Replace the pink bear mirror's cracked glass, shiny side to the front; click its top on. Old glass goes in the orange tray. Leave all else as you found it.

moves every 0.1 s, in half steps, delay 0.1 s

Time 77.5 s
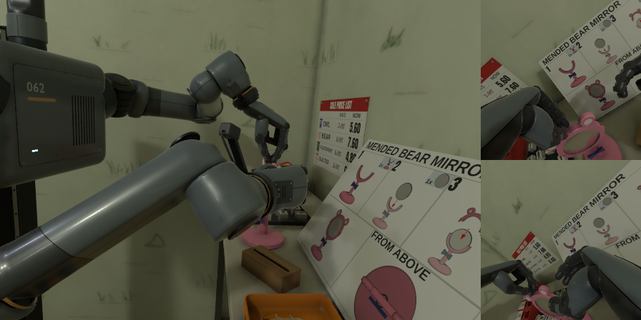C510 R516532382488512599599499512030t517523624i526570625m506570625r487540567e415559313 L518527415505600500401505485000t516458622i524448625m506450624r487459561e466503497

L501530502t505468482i498519491m500516490r500500499
L504536502t506468481i498519490m500516490r500500497
L505540503i498521490m500517490
L505542503r500499497
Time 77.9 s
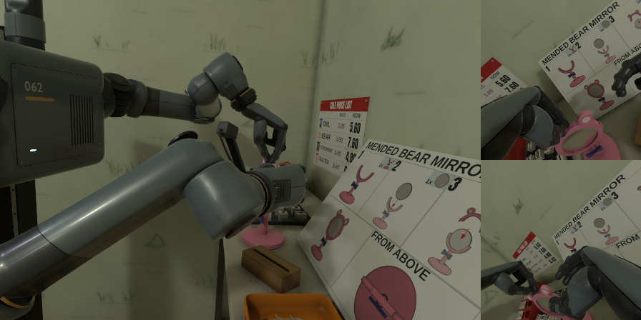C510 R515531382488512599599498512030t517523624i526570625m506570625r487540567e415559313 L517528415506600500401506486000t516454620i524448625m506452623r487459559e466504497

Lt506471483
Li498522490
Lr500499499
Li498522489
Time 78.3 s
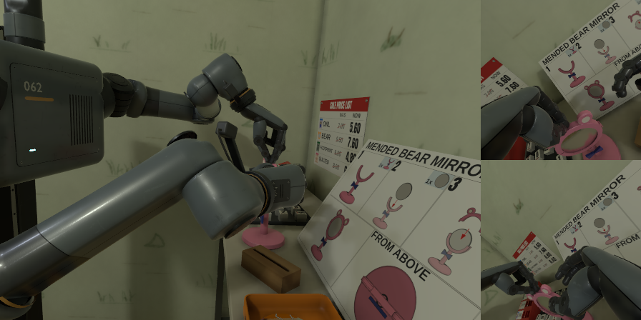C510 R515531382488512599599498512030t517523624i526570625m506570625r487540567e415559313 L517528415507600500401507485000t516453620i524448625m506452623r486457557e466504497

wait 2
L505532503e498502501
L505524503e500494500
L505516503e500496500
L505508503t506470483
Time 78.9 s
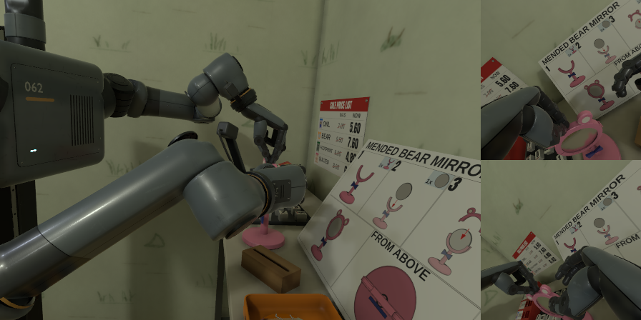C510 R515532382488512599599499512030t517523624i526570625m506570625r487540567e415560313 L517528415506600500401506485000t516454620i524449625m506452623r486457557e466503497

L503500503
L503494503
L501494502i498520490m500514490
Lt506472484i499519490m500513491
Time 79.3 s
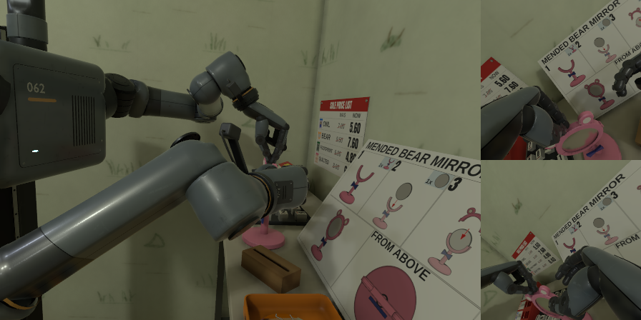C510 R516532382488512599599499512030t517523624i526570625m506570625r487540567e415559313 L518527415504600501401504485000t516454621i524449625m506453623r486457557e466502497

hold
Lt506470483i498520490m500514490
L500500500
Lt504481490i499511494m500507494r500501502
Lt502503500i500497499m500492500r500502506
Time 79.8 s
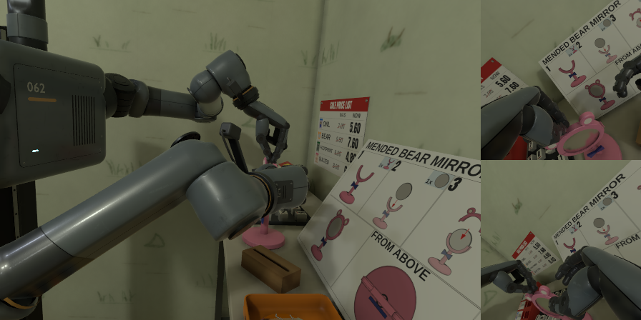C510 R516532382488512599599499512030t517523624i526570625m506570625r487540567e415559313 L518527415504600501401504485000t516453621i524448625m506452623r486457557e466502497

Lt500519502i501487500m500482502r500501507
Lt500521503i501486501m500484502r500501506
Li501489500m500488501r500501505
hold
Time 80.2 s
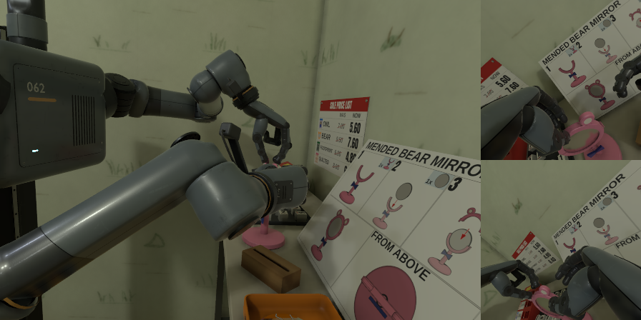C510 R516532382488512599599499512030t517523624i526570625m506570625r487540567e415559313 L518527415504600501401505485022t517472623i525433625m506434625r487459565e466502497

Lt500502500i500499499m500499500
hold
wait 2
L503510500
L503520500t500498500i500502500m500503500
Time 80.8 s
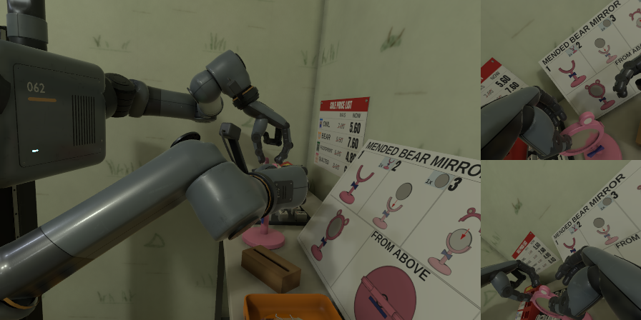C510 R516532382488512599599499512030t517523624i526570625m506570625r487540567e415559313 L518527415505600501401505485024t517473623i525433624m506433625r487460567e466502497

L503524500500502500500t500496500i500504500m500505500
L503520500m500505500
L503512500t500496500i500504500m500505500
Lt500501500i500504500m500505500
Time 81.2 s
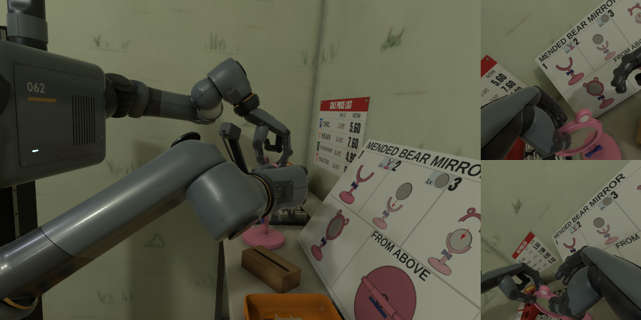C510 R516532382488512599599499512030t517523624i526570625m506570625r487540567e415559313 L519532415504600501401505486017t517471623i525436624m506438625r487460567e466504498

Li500504500m500504500
Li500504500m500506500
Li500504500m500506500
Li500504500m500506499
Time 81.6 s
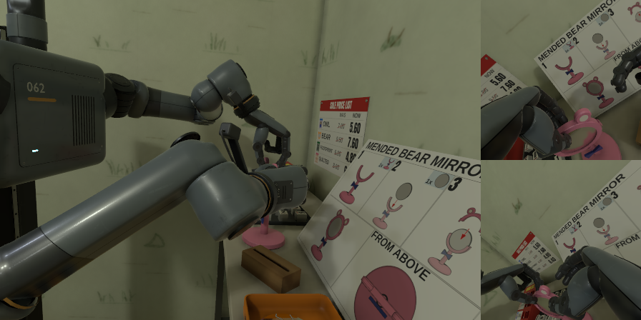C510 R516532382488512599599499512030t517523624i526570625m506570625r487540567e415559313 L519532415504600501401505486013t516472623i525441624m506444625r487460567e466504498

Li500504500m500501499
Li500505500
Li500505500
Lt502486497i500505498m500508497r500500499
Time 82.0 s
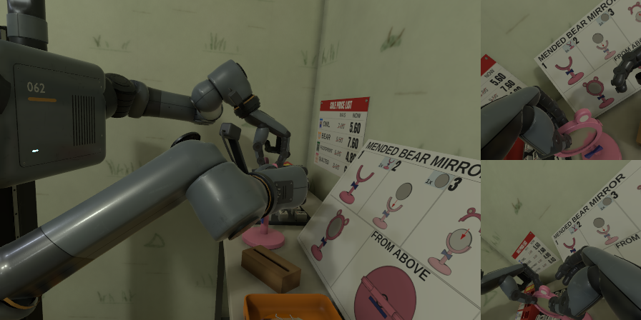C510 R516532382488512599599499512030t517523624i526570625m506570625r487540567e415559313 L519532415504600501401505486011t516472623i524446625m506445625r487460567e466504498

Lt503472490i499512494m500515493r500500497
Lt505462482i499517490m500519489
Lr500500497
Lt506463482i499518491m500520488r500500497
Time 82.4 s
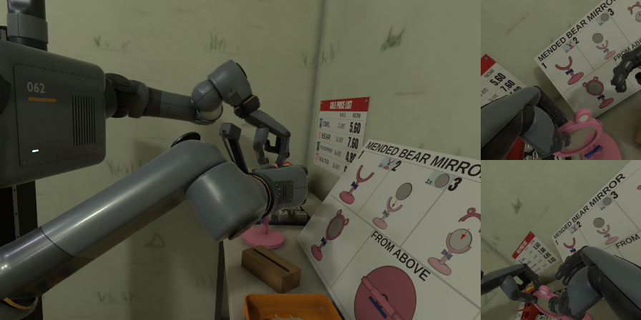C510 R516532382488512599599499512030t517523624i526570625m506570625r487540567e415559313 L519532415504600501401505486006t516469623i524447624m506447625r487460564e466504498

Lt506464483r500500497
Lr500500497
hold
L500496500r500499497
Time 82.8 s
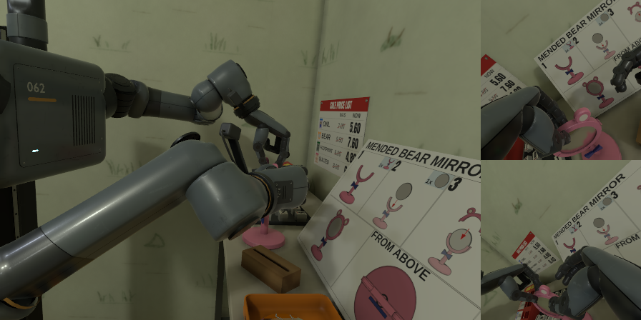C510 R516532382488512599599499512030t517523624i526570625m506570625r487540567e415559313 L519532415505600501401505486006t516469623i524446624m506447625r487460560e466504498

L500492500
hold
Lr500499498
hold
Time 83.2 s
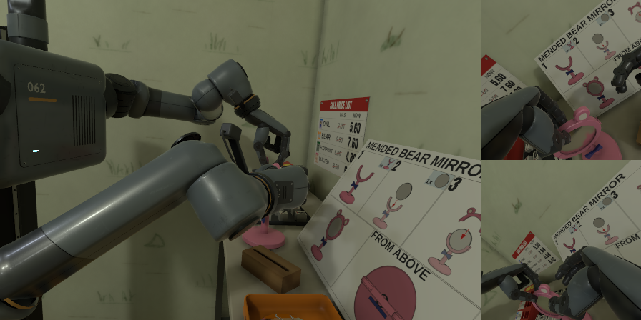C510 R516532382488512599599499512030t517523624i526570625m506570625r487540567e415559313 L519532415504600501401504486006t517469623i524446624m506447624r487459558e466504497

hold
hold
hold
L497498500500504500500
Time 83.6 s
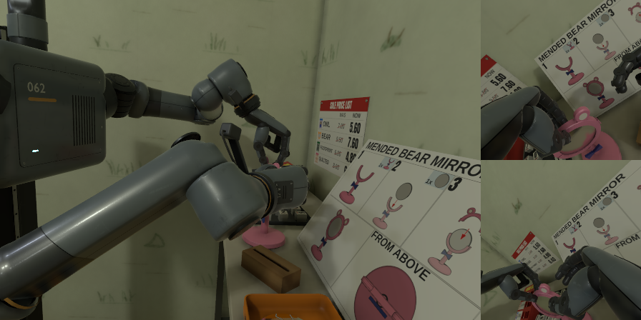C510 R516532382488512599599499512030t517523624i526570625m506570625r487540567e415559313 L519531415504600501401505486006t517469623i524446624m506447624r487458556e466504497

L497500500500506500500
L498500501500506500500
L500500500500506500500t503472490i499515494m500515492r500499500
L500500500t501490497i500505498m500505497r500499500
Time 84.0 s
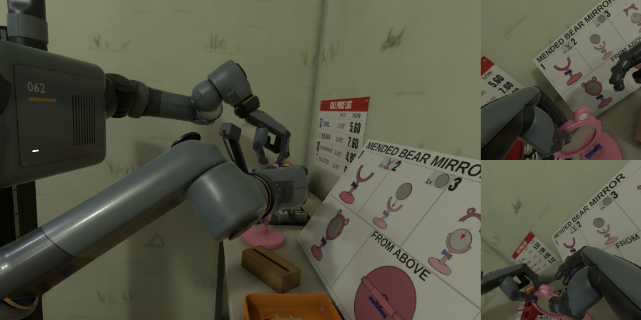C510 R516532382488512599599499512030t517523624i526570625m506570625r487540567e415559313 L519532415505600501401505490006t517469623i524446624m506447624r486458556e465504499

Lt500501500i500499500m500499500r500501500
Lt500501500m500499500r500501500
Lt500501500i500498500m500498500
Lt500501500i500498500m500498500
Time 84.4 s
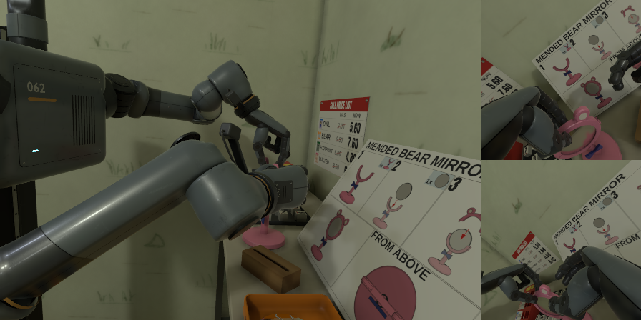C510 R516532382488512599599499512030t517523624i526570625m506570625r487540567e415559313 L519532415505600501400505491011t517471623i524444625m506445625r487458556e465504499

Lt500504500i501493500m500493500r500500502
Lt500510500i501488500m500486500r500501505
Lt500513500i502483500m500482500r500501507
Lt500511500i501485500m500484500r500502506
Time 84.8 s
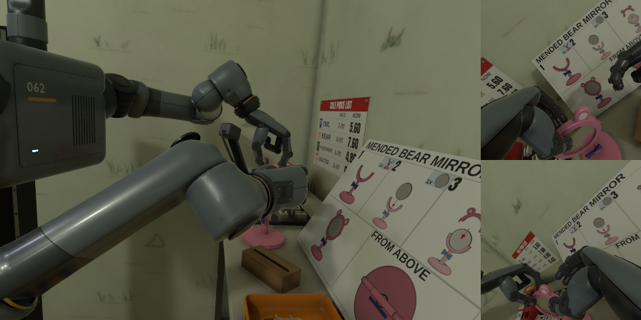C510 R516532382488512599599499512030t517523624i526570625m506570625r487540567e415559313 L519532415504600501400505491032t517480623i525432625m506432625r487459561e465504499

Lt500505500r500501505
Lt500501500
Lt500499500
Lr500500501
hold
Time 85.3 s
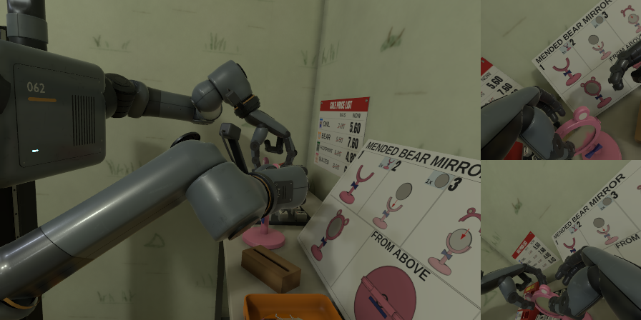C510 R516532382488512599599499512030t517523624i526570625m506570625r487540567e415559313 L519532415504600501400504491046t517484623i526422625m506422625r487460566e465504499

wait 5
R499498498t500498500i500502500m500502500 L500498500
R488494489t500492500i501508500m500508500 L500484500
R478488479t500490500i501509500m500510500 L498466501
R469480468 L494448502
R464476462 L488438507
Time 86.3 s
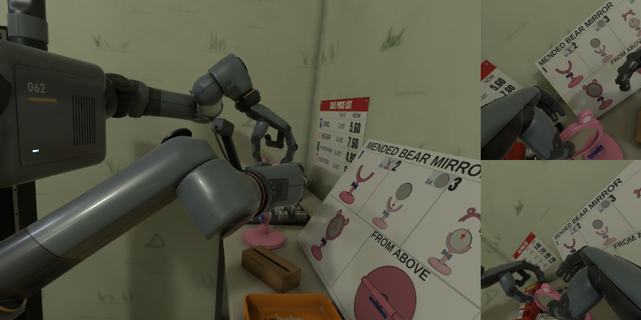C510 R512529378488512599599499512048t517515624i526579625m506580625r487540567e412560310 L518525415505600501401505491046t517484623i526422624m506422625r487460566e465502498

R461476462t500499500 L472440520
R464478465 L456444531
R470480473 L448454537e465466536
R476484480 L454466535
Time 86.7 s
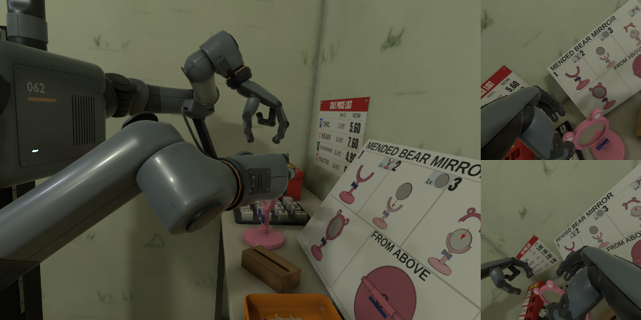C510 R504524370489512599599499512050t517513624i526579625m506580625r487540567e405559306 L510513421505600501401505491046t517484623i526422624m506422625r487460566e461495504

R488494489 L466476528
L478484518
L491492508
L497498503
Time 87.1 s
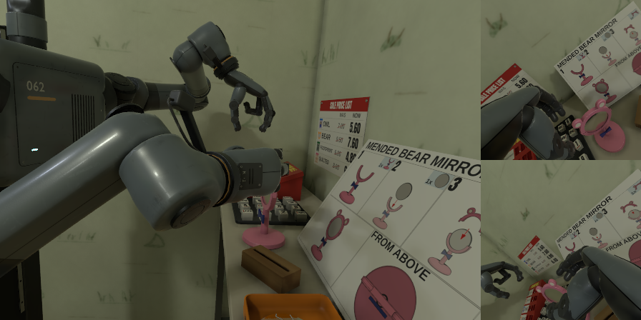C510 R503524369488512599599499512050t517513624i526579625m506580625r487540567e404559305 L505509426505600501401505491046t517484623i526422624m506422625r487460566e456492508

hold
hold
hold
hold
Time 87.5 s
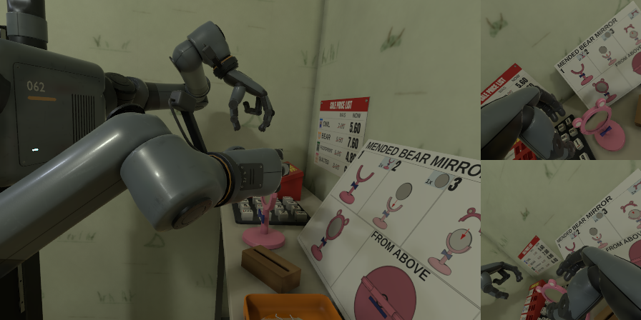C510 R503524369488512599599499512050t517513624i526579625m506580625r487540567e404559305 L504509426505600501400505491046t517484623i526422624m506422625r487460566e456492508

hold
hold
hold
hold
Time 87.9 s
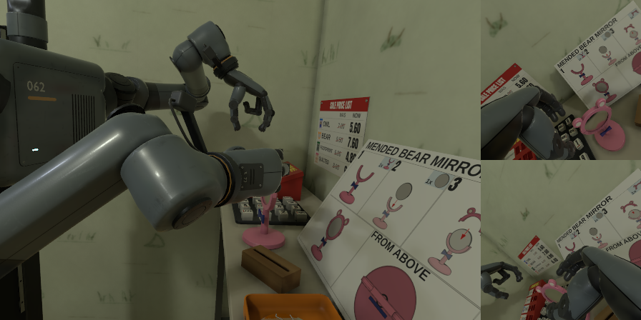C510 R503524369488512599599499512050t517513624i526579625m506580625r487540567e404559305 L505510426505600501400505491046t517484623i526422624m506422625r487460566e456492508

done
